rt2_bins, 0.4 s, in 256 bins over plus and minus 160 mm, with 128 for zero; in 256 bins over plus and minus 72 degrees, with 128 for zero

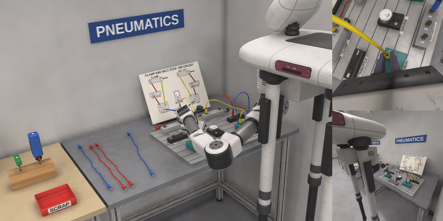R 591 127 72, 31 -56 -77, -87 -49 1, 14. Base. Camera -708 1072 892, 79 -47 -39, -53 -85 -6

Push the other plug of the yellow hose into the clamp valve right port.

0 128 128 126 128 127 128 182 128 128 128
